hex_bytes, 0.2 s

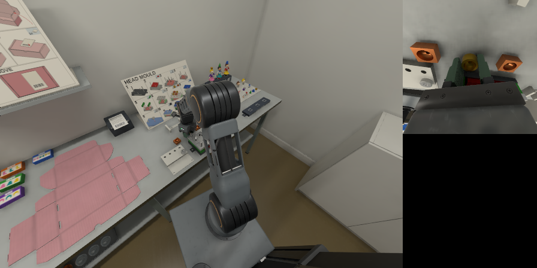R -74 588 510, 0 100 0, 46 0 89, 31. Base. Head -27 49. Camera 611, 0 76 65, 100 0 0

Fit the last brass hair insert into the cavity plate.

7FF8017D9800800800FFF800800800800800
